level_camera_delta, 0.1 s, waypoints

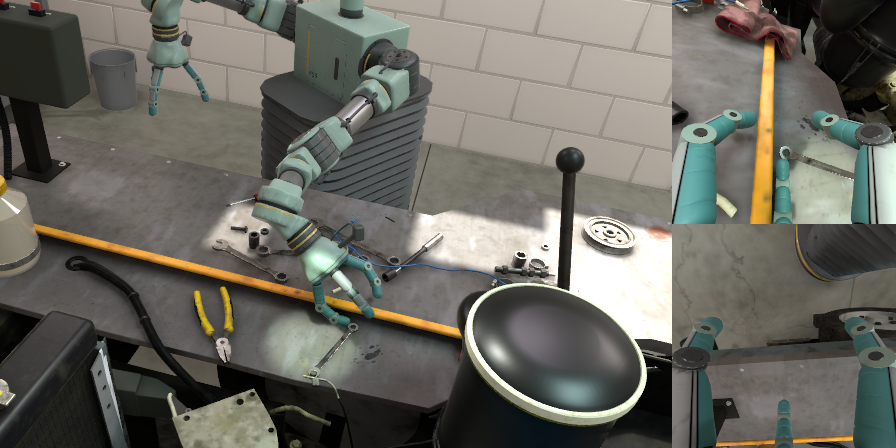R -350 676 1379, 0 100 0, 65 0 -76, 142, tips 0 -82 147, 71 41 147, -71 41 147. L 115 770 782, 70 61 -37, 10 -60 -80, 72, tips 0 43 145, 37 -22 146, -39 -25 145. Camera 796, 5 60 80, 100 -9 0

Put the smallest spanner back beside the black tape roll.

R501500498500500500500 L513500496499500497498t500501500i501500500m501505501
